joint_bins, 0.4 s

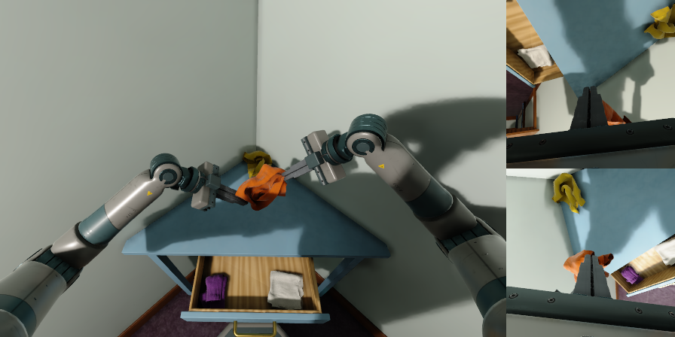R joints 40 36 -37 126 -117 89 -57, 548 -104 1092, 27 50 -82, -80 -37 -48, 2. L joints 29 33 -41 118 -111 72 -40, 512 32 1009, 10 -71 -69, 99 -1 15, 2. Torso joints 874. Base. Head 0 49. Camera 134 0 1596, 66 0 -75, 0 -100 0

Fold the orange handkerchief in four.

120 130 128 135 115 136 158 0 140 132 128 145 117 141 141 3 128 128 128 128 128 128
